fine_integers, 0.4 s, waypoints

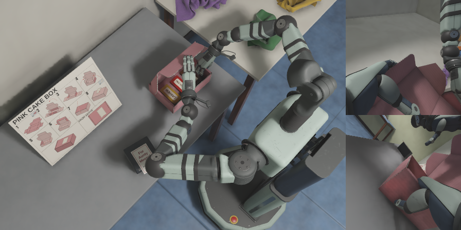R 523 -119 23, 1 24 -97, 5 97 24, 4, tips 13 29 104, 18 45 104, 3 45 106, -11 47 102. L 509 0 211, 60 -57 -56, -41 38 -83, 81, tips 12 31 89, 16 -110 89, 3 -111 91, -11 -111 88. Base. Camera 42 614 1585, 25 -28 -93, -71 -70 2
52333,-11852,2289,860,31105,3797,360,1272,2892,10394,1771,4485,10443,254,4539,10588,-1110,4702,10228,50936,-36,21064,-9884,22859,-12198,8060,1244,3139,8867,1645,-11041,8946,314,-11099,9072,-1063,-11107,8770,0,0,0

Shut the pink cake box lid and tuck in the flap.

52337,-11826,1373,970,31176,3824,0,1568,5579,9161,1655,3037,9734,386,3505,10090,-970,4202,10026,50224,-738,16064,-9785,22702,-12420,8060,1245,3164,8841,1786,-10529,9281,318,-11112,9065,-1083,-11061,8756,-27,-58,-1
